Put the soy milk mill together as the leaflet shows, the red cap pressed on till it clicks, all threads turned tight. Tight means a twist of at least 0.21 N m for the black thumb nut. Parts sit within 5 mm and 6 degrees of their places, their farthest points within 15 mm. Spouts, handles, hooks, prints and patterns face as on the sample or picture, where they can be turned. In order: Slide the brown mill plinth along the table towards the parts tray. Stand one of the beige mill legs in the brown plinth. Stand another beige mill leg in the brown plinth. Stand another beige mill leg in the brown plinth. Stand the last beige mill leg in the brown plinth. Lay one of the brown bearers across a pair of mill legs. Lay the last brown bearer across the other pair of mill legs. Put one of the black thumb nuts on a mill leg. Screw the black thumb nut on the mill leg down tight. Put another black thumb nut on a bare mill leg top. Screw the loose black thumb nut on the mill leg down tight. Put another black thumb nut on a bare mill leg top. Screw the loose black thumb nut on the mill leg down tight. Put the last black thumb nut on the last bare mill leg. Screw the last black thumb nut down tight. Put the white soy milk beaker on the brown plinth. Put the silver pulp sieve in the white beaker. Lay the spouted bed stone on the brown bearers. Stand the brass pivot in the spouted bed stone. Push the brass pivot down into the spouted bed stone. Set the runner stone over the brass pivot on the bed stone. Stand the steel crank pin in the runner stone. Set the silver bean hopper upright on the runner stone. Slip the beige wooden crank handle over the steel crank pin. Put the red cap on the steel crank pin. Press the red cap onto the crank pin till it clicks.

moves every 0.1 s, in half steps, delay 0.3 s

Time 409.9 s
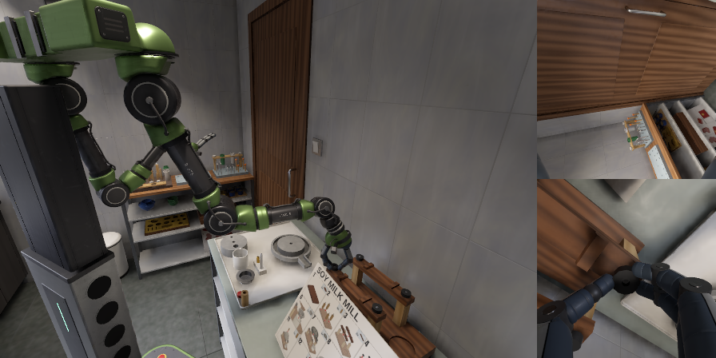C521 R562655436497600500408497539019t500479644i512514645m488516645e462595424 L428584564567533567474594480126t500603627i512398629m488398629e345599481

R498498498498618500500t500515495i500490496m500486494
R498498498498620500500t500517494i500488495m500484493
R498498498498620500500t500518493i500487495m500483493
R496500498498620500500
R496500498500620502500i500488495m500484493
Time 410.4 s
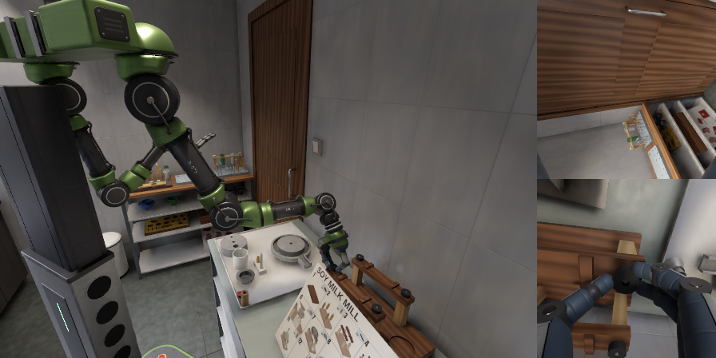C521 R561655436500600501454499589019t500479644i512514645m488516645e471590428 L428584564567533567474594480126t500603627i512398629m488398629e345599481

R496500498500620502500t500517494
R496498498500614502500t500513496i500491497m500488496
R496498498500584502500t500504499i500497499m500496499
R496496498500540502500t500499500i500501500m500501500
R496498498500472500500t500498500i500502500m500502500
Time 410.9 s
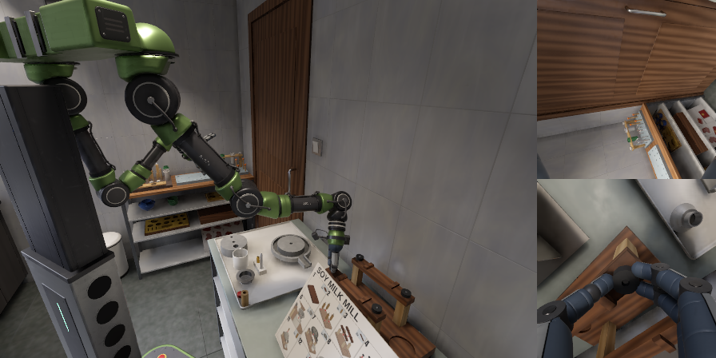C521 R561656436500600501540499592019t500479644i512514645m488516645e487580431 L428584564567533567474594480126t500603627i512398629m488398629e345599481

R496498498500416500500t500498500i500503500m500502500
R496498498500378500500
R498496500500364500500t500499500m500501500
R498496498500362498500
R498498498500362498500t500502500
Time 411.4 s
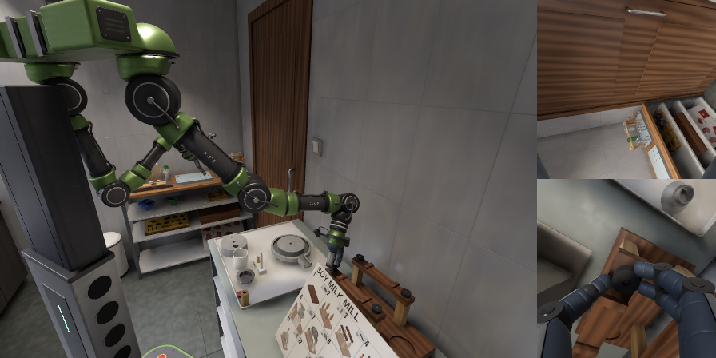C521 R561656436499600501539500592025t500476645i512517645m488518645e484582431 L428584564567533567474594480126t500603627i512398629m488398629e345599481

R498498498500362498500
R498498500500362498500t500503500
R498496500500362498500
R498498500500368498500t500502501i500501501m500500501
R500496498500404496500t500505499i500497500m500497500
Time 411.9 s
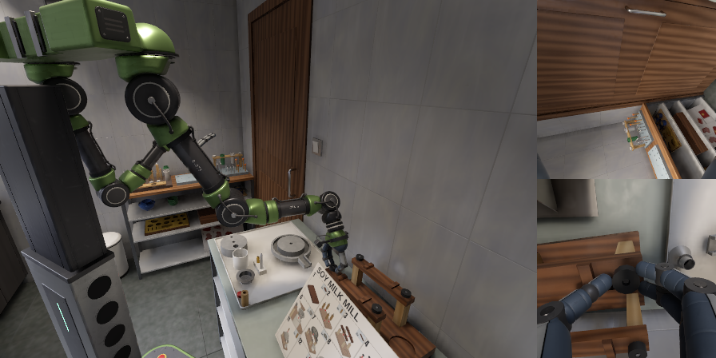C521 R561655436499600500442499581025t500477645i512518645m488519645e467593427 L428584564567533567474594480126t500603627i512398629m488398629e345599481

R500498498500452496500t500519492i500486495m500486495
R498498498500522498500t500530484i500476490m500477490
R496498498500578500500t500526486i500479491m500479491
R496498500500614500500t500523489i500480492m500480492
R498496500500628500500t500521491i500481493m500481493
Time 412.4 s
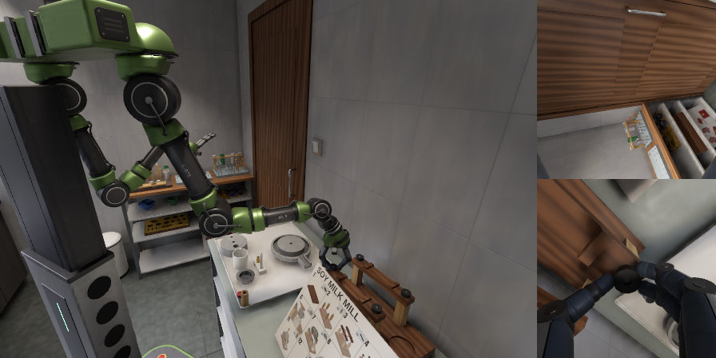C521 R561656436500600500403500523019t500481644i512517645m488518645e460596423 L428584564567533567474594480126t500603627i512398629m488398629e345599481

R498496500500630500500t500520491i500482493m500482493
R496498498498632500500t500520492i500483494m500483494
R496498498498632500500t500519492i500484494m500484494
R496498498496632500500t500518493i500485494
R496498498498632500500t500517493m500485494
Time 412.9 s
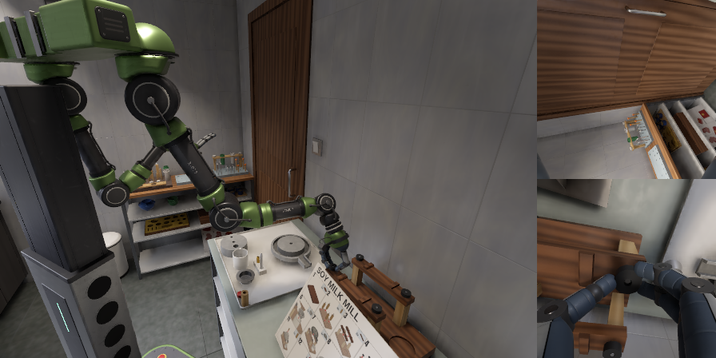C521 R561656436499600501459498591018t500481643i512516645m488517645e471591428 L428584564567533567474594480126t500603627i512398629m488398629e345599481

R496498498498624502500t500513495i500489496m500489496
R496496496498592502500t500505499i500496499m500496499
R496496496498546502500t500499500i500501500m500501500
R496496498500478502500t500498500i500502500m500502500
R496496498500422500500t500498500i500503500m500503500
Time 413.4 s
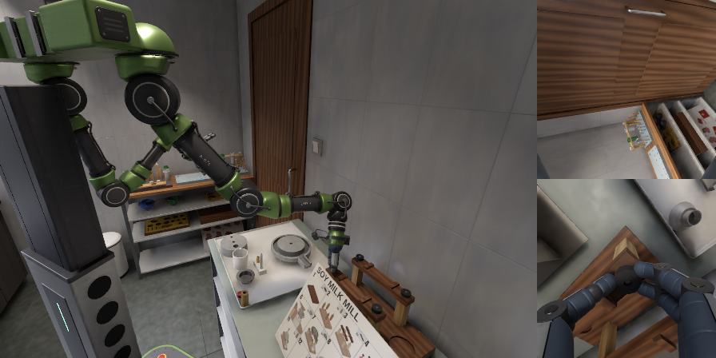C521 R561656436501600501541499591019t500481644i512516645m488517645e487580431 L428584564567533567474594480126t500603627i512398629m488398629e345599481

R496498498500386500500
R496496498500374500500
R498496498500372500500t500500499
R498496500500370498500
R498498500500370498500
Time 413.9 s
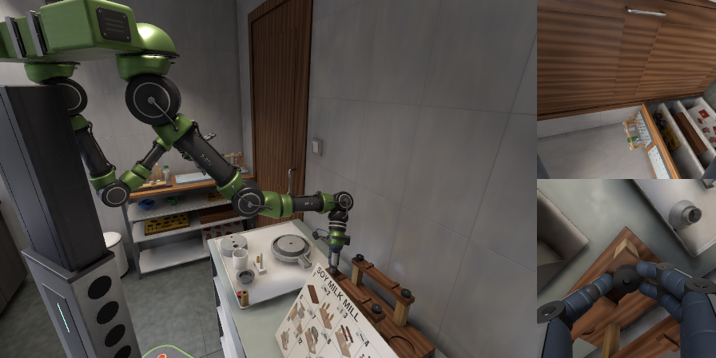C521 R561656436499600501510499600025t500478644i512519646m488521646e479586430 L428584564567533567474594480126t500603627i512398629m488398629e345599481

R498498498500370498500t500496502i500502501m500502501
R498498498500372498500t500500501i500499500m500499500
R498498498500378496500t500507499i500494499m500494499
R498498498500410496500t500520493i500485495m500485495
R498496498500456498500t500530485i500476490m500477490
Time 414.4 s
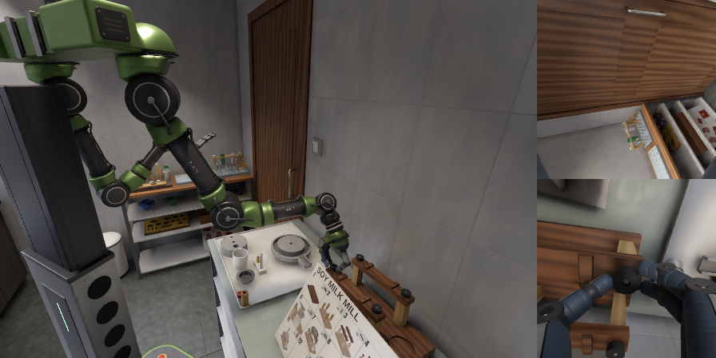C521 R561655436498600501424498565028t500476644i512520646m488522646e463594425 L428584564567533567474594480126t500603627i512398629m488398629e345599481

R498498498500522500500t500530484i500476489m500476489
R498498500500578500500t500528486m500476490
R498498500500614500500t500525488i500478491m500477491
R498498500498628498500i500479491m500478491
R496498498498630498500t500524489i500480492m500479492
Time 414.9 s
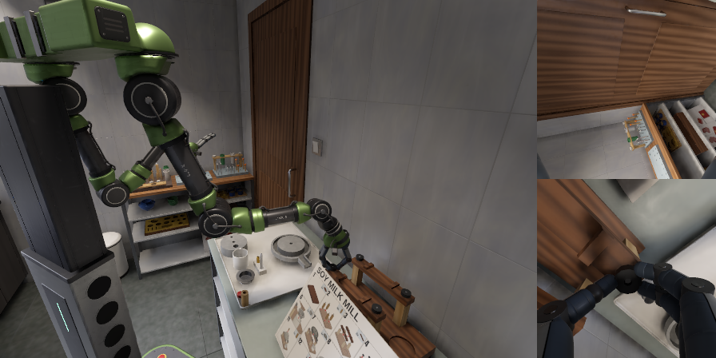C521 R561656436499600500408499539017t500482643i512516645m488518645e461595424 L428584564567533567474594480126t500603627i512398629m488398629e345599481

R496498498498630500500t500523490i500481492m500480492
R496498498498630500500t500522491i500482493m500481493
R496498498498632502500t500521491
R496498498498632502500i500483493m500482493
R496498496498626502500t500516494i500487495m500487495
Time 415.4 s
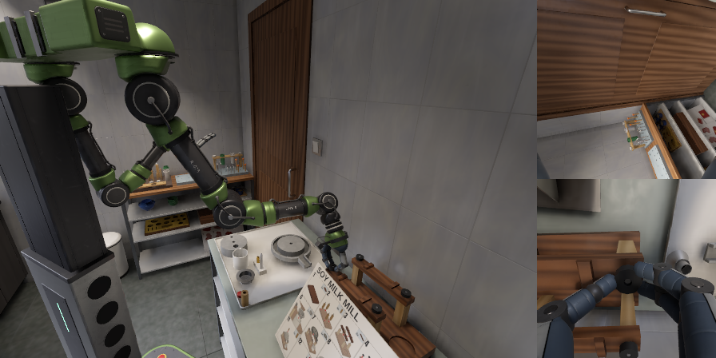C521 R561656436500600501477499597018t500482643i512516645m488517645e474589429 L428584564567533567474594480126t500603627i512398629m488398629e345599481

R494498496498592502500t500505499i500496499m500495499
R494496496498546502500t500499500i500501500m500501500
R494496498500476502500t500498500i500502500m500502500
R496498500500420500500t500498500i500503500m500502500
R496498500500384500500
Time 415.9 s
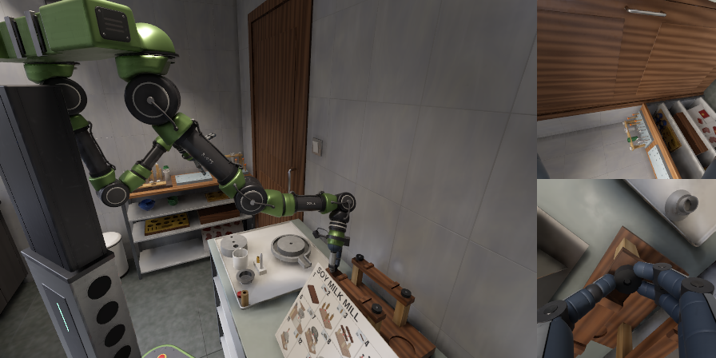C521 R561656436500600500552500586020t500480644i512516645m488518646e488579431 L428584564567533567474594480126t500603627i512398629m488398629e345599481

R498496498500372500500i500501500m500501500
R498496498498370500500
R498496498500368498500t500500499
R498498500500368498500
R498498498500368498500
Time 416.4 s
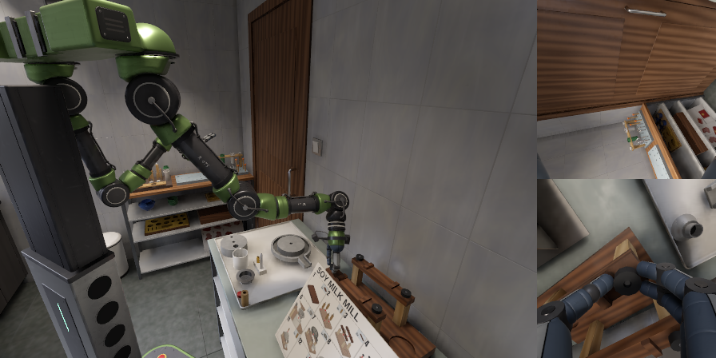C521 R561655436499600501480499598025t500478644i512519645m488521646e475588429 L428584564567533567474594480126t500603627i512398629m488398629e345599481

R498498500500370498500
R498498498500376498500
R500496500500412496500
R500496498500454496500t500501500i500502500m500501500
hold
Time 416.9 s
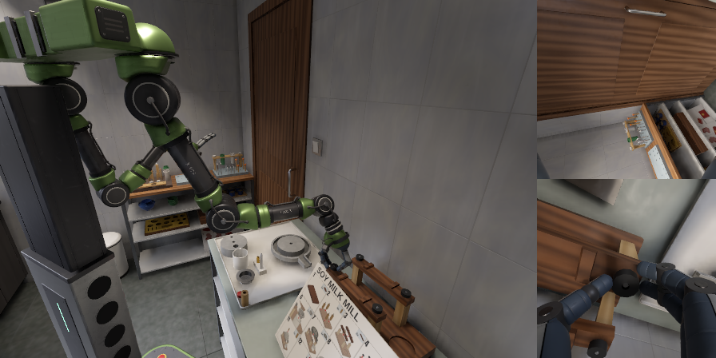C521 R561656436498600500408498539026t500477643i512519645m488521646e461595424 L428584564567533567474594480126t500603627i512398629m488398629e345599481

hold
hold
hold
hold
Rt500500502i500498501m500497501
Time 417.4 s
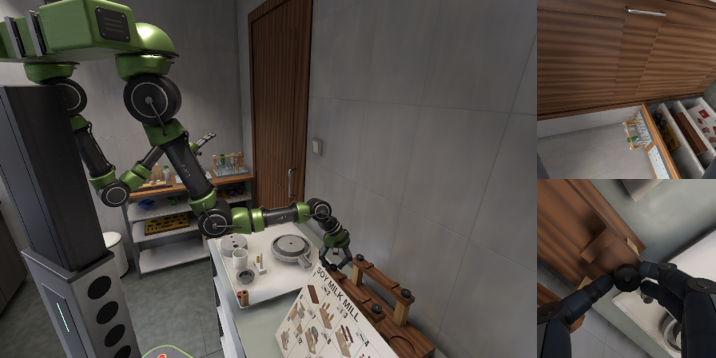C521 R561655436500600500402500520026t500478643i512521646m488522646e459596423 L428584564567533567474594480126t500603627i512398629m488398629e345599481

hold
Rt500501502
Rt500499501i500500501m500499500
Rt500512496i500491497m500490497
Rt500523490i500482493m500482493
R498500498500522500500t500525488i500481492m500480492
R496498498500564500500t500520491i500484494m500482493
R496498500500602500500t500517493i500487495m500484494
R498498500500622500500t500515495i500488496
R498498498498628500500m500485495
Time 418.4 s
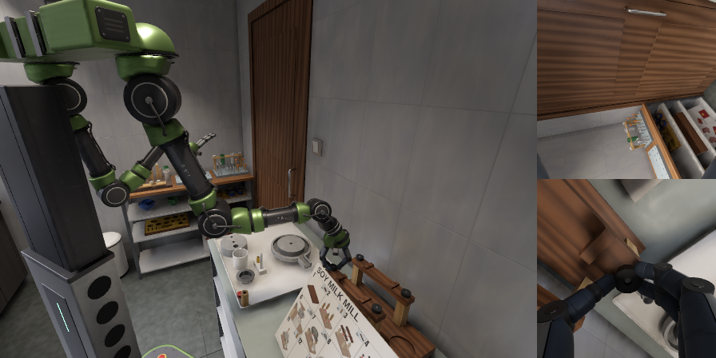C521 R561656436500600500403500526019t500481644i512516646m488518646e460596423 L428584564567533567474594480126t500603627i512398629m488398629e345599481

R498500498498630500500t500514495
R496500498498630500500i500489496m500486495
R496500498498630500500t500513496i500490497m500487496
R496500498500630500500t500512496i500491497
R496500498500630502500m500488496
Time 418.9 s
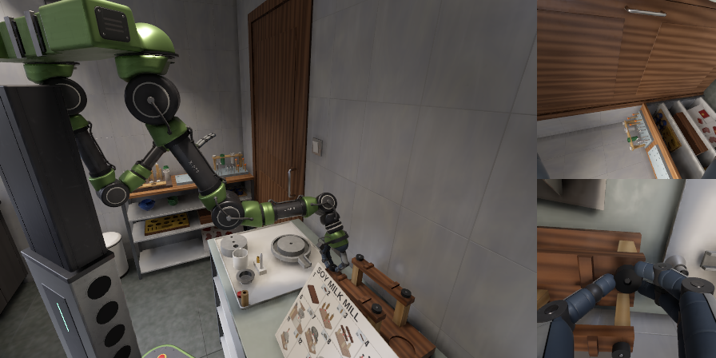C521 R561656436499600501460499591019t500480644i512516646m488518646e473590429 L428584564567533567474594480126t500603627i512398629m488398629e345599481

R496498498500608502500t500506498i500496499m500494498
R496498498498570502500t500501500i500499500m500500501
R496496498500510500500t500499500i500501500m500501500
R496498498500448500500t500497500i500503500m500503500
R496498500502400500500t500497500i500503500
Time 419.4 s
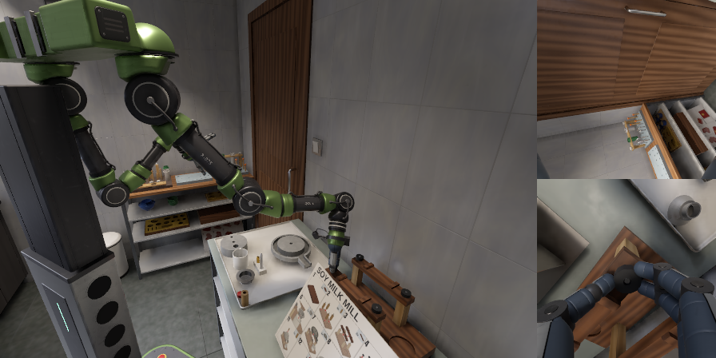C521 R561656436500600500550500586021t500480644i512517646m488519646e488579431 L428584564567533567474594480126t500603627i512398629m488398629e345599481

R498498500500378500500m500502500
R498496498500372498500
R498496498500370498500i500503500m500503500
R498498498500370498500t500499500i500504500
R500498500500370498500
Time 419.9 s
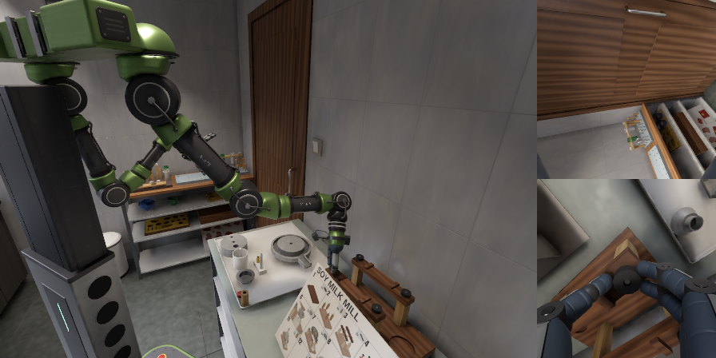C521 R561656436499600501500499600027t500476645i512520646m488521646e477587430 L428584564567533567474594480126t500603627i512398629m488398629e345599481

R498498498500372498500t500500501i500501500m500499500
R498496500500372498500m500499500
R498496498500392498500t500504500i500496500m500495500
R500496498500430496500t500504500
R498498498500490498500t500501500i500501500m500500501
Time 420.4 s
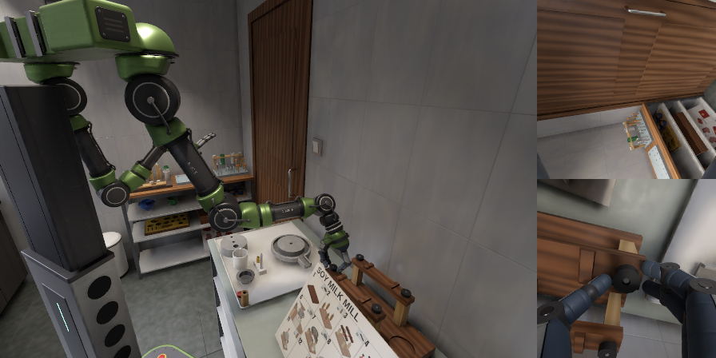C521 R561656436498600500413498549030t500476645i512523646m488523646e462595424 L428584564567533567474594480126t500603627i512398629m488398629e345599481

R496500498500552500500t500508497i500496498m500495498
R496500500500598500500t500517493i500488496m500488495
R498500498500622500500t500523489i500483494m500482493
R498498498498628500500t500524488i500481493m500482492
R498498498498630500500i500480493m500482493
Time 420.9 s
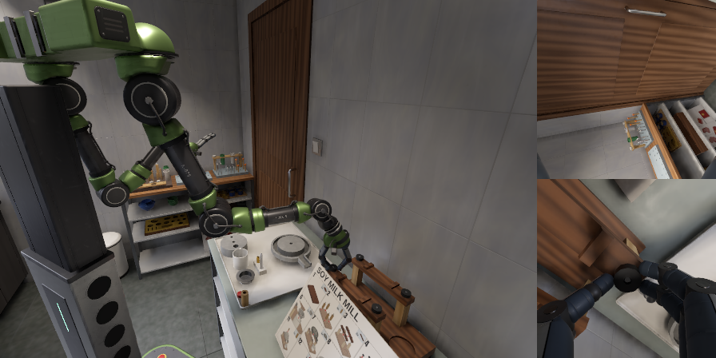C521 R561656436499600500412499547021t500481644i512520645m488519646e462595424 L428584564567533567474594480126t500603627i512398629m488398629e345599481

R496498498498630500500t500525488i500478492m500481492
R496498498498630500500
R494498500498630500500
R494498500498630502500
R494496500498608502500t500513495i500489497m500490497
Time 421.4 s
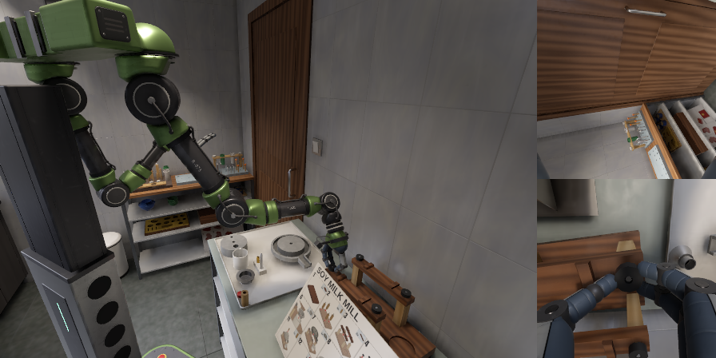C521 R561656436500600501477499597018t500482643i512519645m488517645e476588430 L428584564567533567474594480126t500603627i512398629m488398629e345599481

R494494500498570502500t500501500i500500501m500500501
R494494500500512500500t500499500i500501500m500501500
R496496500500448500500t500498500i500502500m500502500
R496496500500402500500
R498496500500378500500t500500499
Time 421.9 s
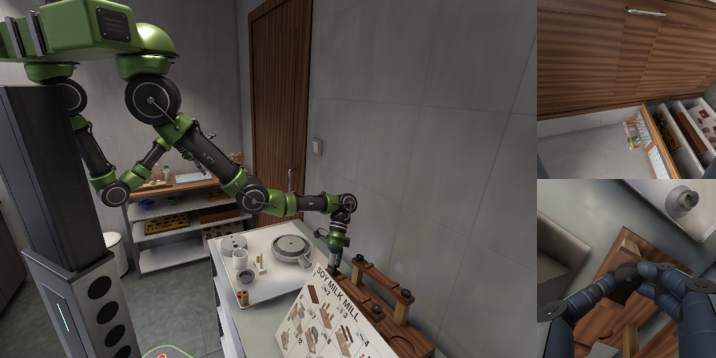C521 R561656436500600500552500586021t500480644i512520646m488518646e488579431 L428584564567533567474594480126t500603627i512398629m488398629e345599481

R498496498500372500500
R498498498500370498500m500500499
R500498498500370498500
R498498498500370498500
R498498498500370498500t500499501m500500501
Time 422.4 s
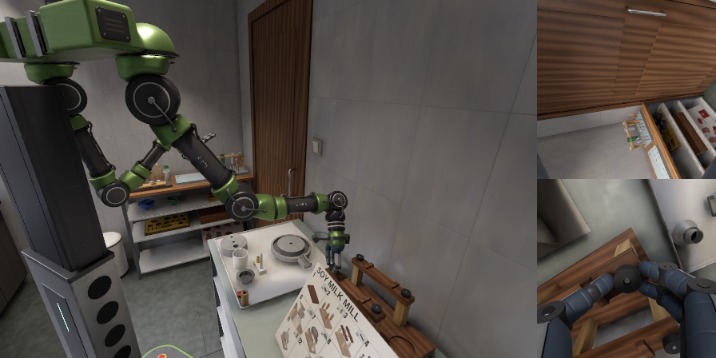C521 R561656436499600501481499598025t500479644i512521646m488520646e474589429 L428584564567533567474594480126t500603627i512398629m488398629e345599481

R498498498500370498500t500505500i500495499m500496500
R498496498500392498500t500515495i500488496m500488497
R498496500500430496500t500527487i500479492m500479492
R498498498500490498500t500530483i500476489m500475489
R498498500502552500500t500530484i500475489m500474488
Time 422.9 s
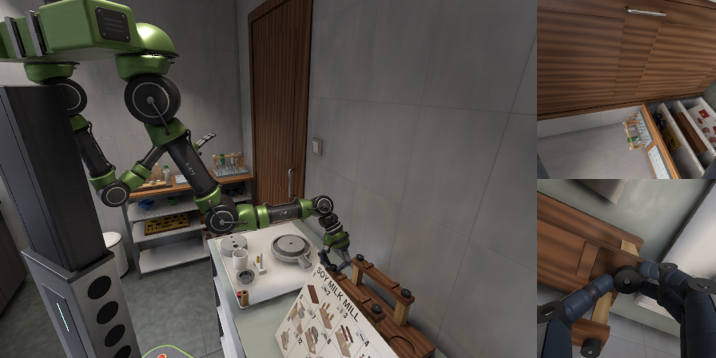C521 R561656436498600500409499541023t500479644i512520645m488519645e461595424 L428584564567533567474594480126t500603627i512398629m488398629e345599481

R498496498500598500500t500528485i500475490m500475489
R498496500500622500500
R496498498498630498500t500528486i500476490
R496498498498632498500
R496498498498632500500t500526487i500478491m500477490
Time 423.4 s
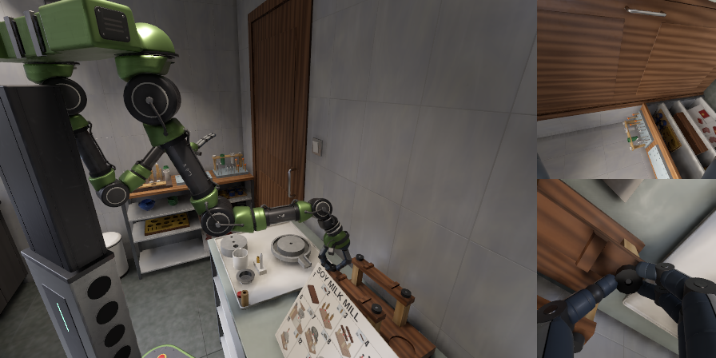C521 R561656436499600501416498554018t500482643i512517645m488517645e464594425 L428584564567533567474594480126t500603627i512398629m488398629e345599481

R496498498498632500500
R496498498498630502500t500525488i500479492m500478491
R496498498498630502500
R496498498498608502500t500513495i500489496m500489496
R496496496498570502500t500501500i500499500m500499500
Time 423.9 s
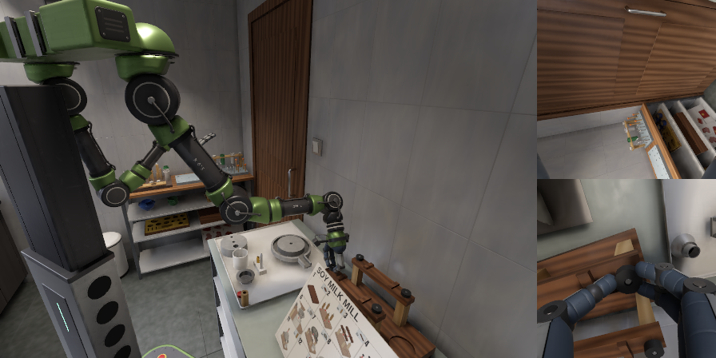C521 R561656436500600501497499600018t500482643i512517645m488517645e479585430 L428584564567533567474594480126t500603627i512398629m488398629e345599481

R496496498498510500500t500499500i500501500m500501500
R498496498500446500500t500498500i500502500m500502500
R498498500500400500500
R498496498500376500500
R496496498498370498500
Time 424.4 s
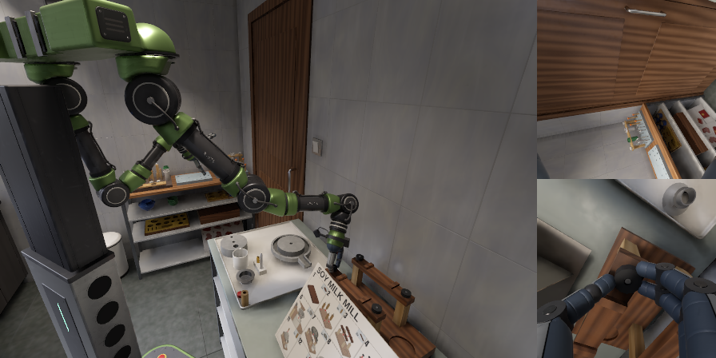C521 R561656436500600501543499590023t500479644i512519645m488519645e486581431 L428584564567533567474594480126t500603627i512398629m488398629e345599481

R498496498500368498500t500501499
R498498500500368498500
R498498500500368498500
R498498498500368498500
R498496498500368498500
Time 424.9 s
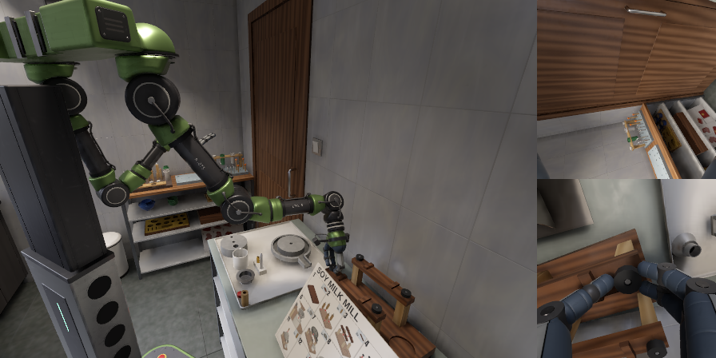C521 R561656436499600501453499588024t500478643i512520645m488520645e470591428 L428584564567533567474594480126t500603627i512398629m488398629e345599481

R500496498500392498500t500502500
R500496500500434496500
Rt500503499
Rt500503499
R496498500
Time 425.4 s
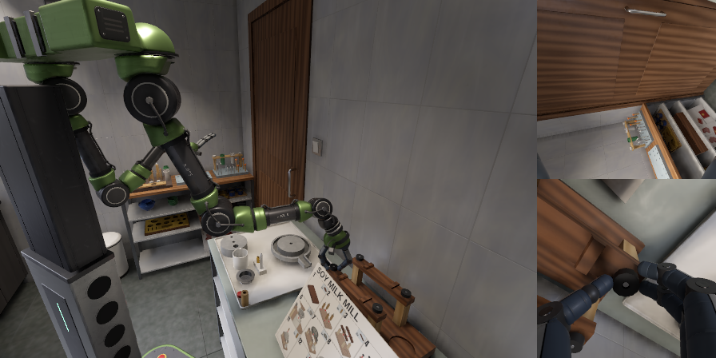C521 R561656436499600500403499526025t500478643i512520645m488520645e460596423 L428584564567533567474594480126t500603627i512398629m488398629e345599481

Rt500503499
hold
hold
R496498498
R494498498
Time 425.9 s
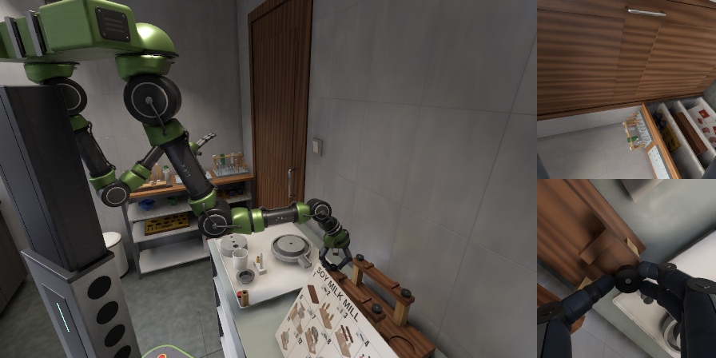C521 R561656436500600500402500520024t500479643i512520645m488520645e459596423 L428584564567533567474594480126t500603627i512398629m488398629e345599481

Rt500502500
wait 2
Rt500495502i500499501m500502501
R494500500500506500500t500508498i500493498m500492498
R494500500500542500500t500521492i500482494m500482494
R494500498500582502500t500532483i500475489m500474489
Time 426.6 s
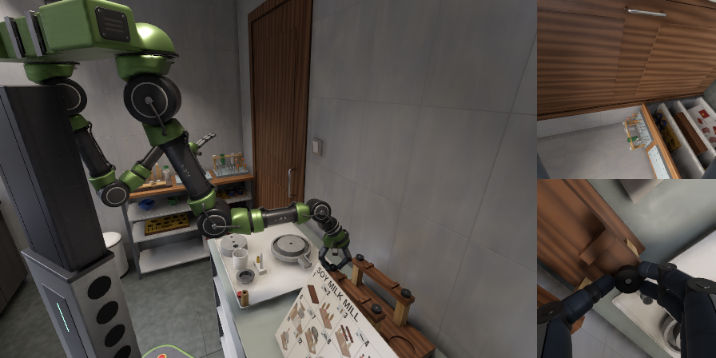C521 R561656436500600500402500520024t500479643i512520645m488521646e459596423 L428584564567533567474594480126t500603627i512398629m488398629e345599481

R498498500500614500500
R498498500500628500500t500531484i500476489m500475489
R500498500498632498500
R498498500498632500500t500530485
R498498498498630500500m500474489
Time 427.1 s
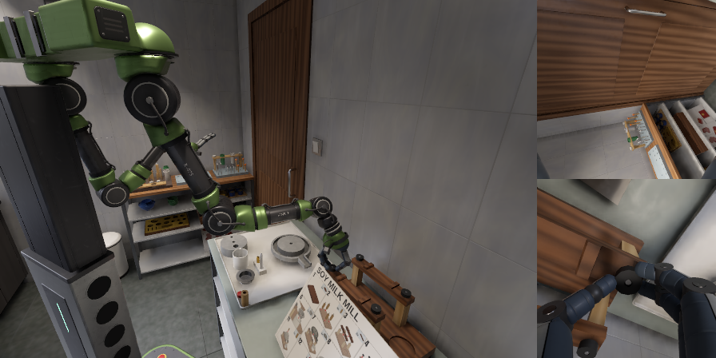C521 R560656435499600501428499569019t500481642i512517645m488518645e464594426 L428584564567533567474594480126t500603627i512398629m488398629e345599481

R496498498498630500500
R496500498498630502500t500528486i500477490m500476489
R496498498498624502500t500519492i500484494m500483494
R498498496498590502500t500507498i500494499m500494499
R498496496498544502500t500499500i500501500m500501500
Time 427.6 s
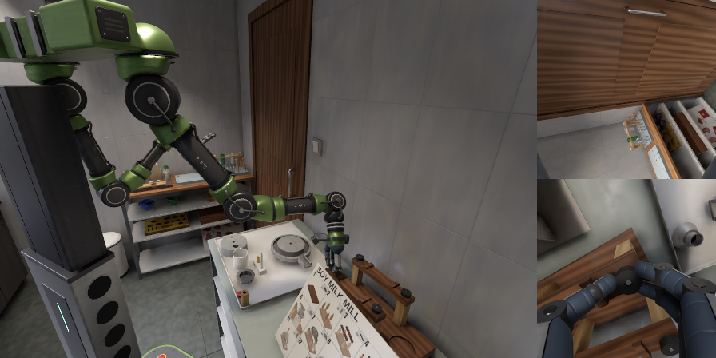C521 R560656436500600501516499599019t500482643i512517645m488518645e481585430 L428584564567533567474594480126t500603627i512398629m488398629e345599481

R498496498500476500500t500498500i500502500m500502500
R498498498500422500500
R498498498500386498500
R498496498500374498500
R498496498500370498500
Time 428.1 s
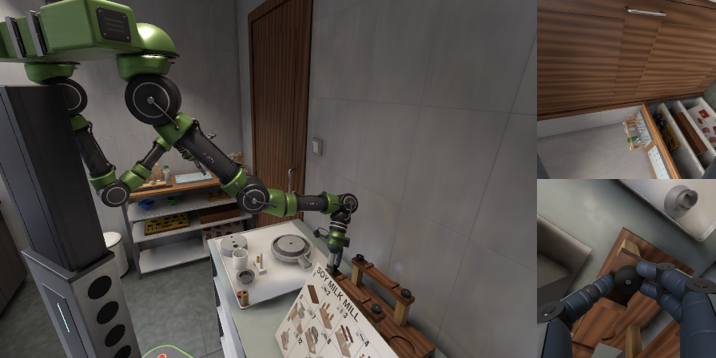C521 R561656436499600501536499593024t500479643i512519645m488520646e485582431 L428584564567533567474594480126t500603627i512398629m488398629e345599481

R498496500500370498500
R498498500498370498500
R498498500500370498500t500498502i500504501m500502501
R498498500500370498500t500497503
R498496498500378498500t500495502i500499501m500498501
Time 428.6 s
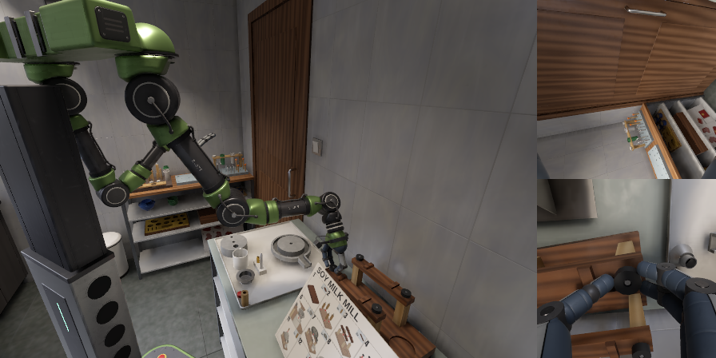C521 R561656436499600500438499578025t500478643i512519645m488521646e469592427 L428584564567533567474594480126t500603627i512398629m488398629e345599481

R498496498500412496500t500506498i500494499m500494498
R498496498500456498500t500521492i500483495m500484495
R498498498500522498500t500533484i500475490m500475490
R498500498500576500500t500504499i500498499m500496499
R498500498500614500500t500514495i500489496m500487496
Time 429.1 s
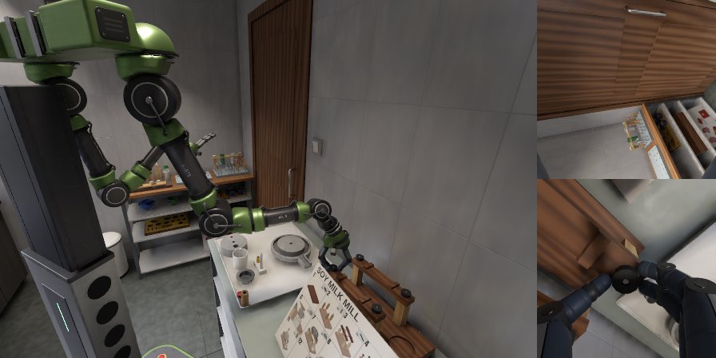C521 R561656436500600500403500523021t500479644i512517645m488518645e459596423 L428584564567533567474594480126t500603627i512398629m488398629e345599481

R498498498500628500500t500523489i500481492m500479491
R496500498498630500500i500482493m500480492
R496500498498630500500t500523490
R496500498498630500500t500521491i500484494m500481493
R496500498498630500500t500520492m500482493
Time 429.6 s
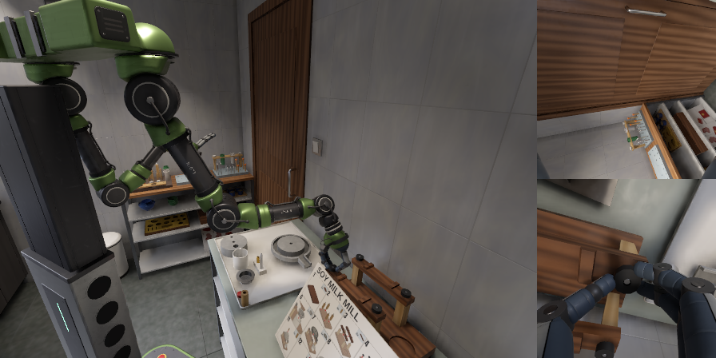C521 R561656436499600501443499582018t500481643i512515645m488517645e468592427 L428584564567533567474594480126t500603627i512398629m488398629e345599481

R496500498498630502500
R496500498498622502500t500515494i500488496m500487495
R496498498498590502500t500505499i500496499m500495499
R496498496500544502500t500499500i500501500m500501500
R496498498500478500500t500498500i500502500m500502500
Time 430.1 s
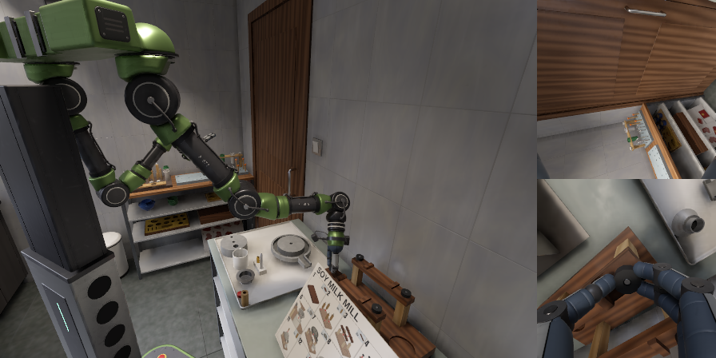C521 R561656436500600501534499594018t500481643i512515645m488517645e484582431 L428584564567533567474594480126t500603627i512398629m488398629e345599481

R498498498502422500500t500498500i500502500m500502500
R498498500500386500500
R498498500500372500500i500501500m500501500
R498496498500370498500
R498498498500370498500t500500499
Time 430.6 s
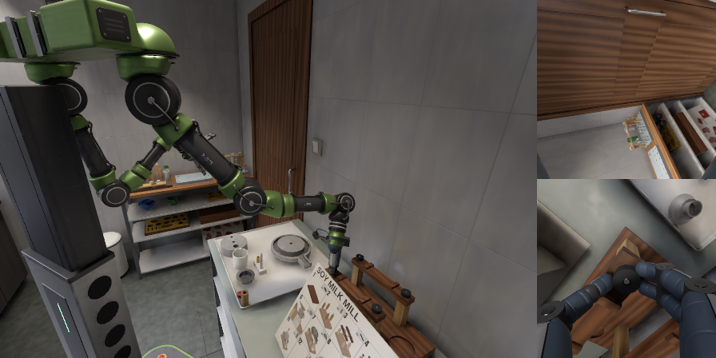C521 R561656436499600501519499598024t500478644i512518645m488520646e482584431 L428584564567533567474594480126t500603627i512398629m488398629e345599481

R498498498500370498500
R498498500500370498500t500501500i500499500m500498500
R498496500500370498500t500502500
R498496500500378498500t500501501
R498496498500412496500t500513496i500490497m500490497
